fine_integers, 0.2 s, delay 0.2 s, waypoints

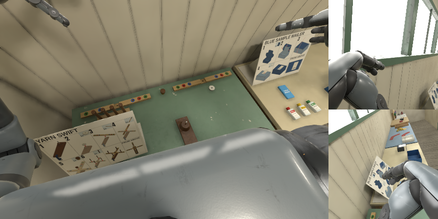R 363 -463 572, 78 -3 -63, -9 -99 -6, 96, tips 17 -13 122, 29 106 123, 6 107 125, -18 107 121. L 520 112 638, -6 -82 -57, -83 36 -43, 96, tips 17 13 122, 29 -106 123, 6 -107 125, -18 -107 121. Base. Head -14 64. Camera 110 -15 791, 42 -11 -90, -25 -97 0
36276,-46322,57244,-28194,1610,-13471,9600,1684,-1268,12194,2906,10597,12349,560,10701,12461,-1797,10680,12108,52021,11157,63753,10983,-21544,10870,9600,1684,1262,12196,2906,-10595,12350,560,-10687,12460,-1799,-10704,12098,0,0,0,-2501,11198

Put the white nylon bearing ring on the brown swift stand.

37338,-45805,53920,-25349,3223,-11301,8195,1688,-120,12310,2801,9453,12465,560,9454,12458,-1692,9423,12110,52007,11149,63760,10980,-21544,10869,9600,1683,1261,12197,2905,-10594,12350,560,-10686,12460,-1800,-10704,12098,-8,0,3,-2504,11085
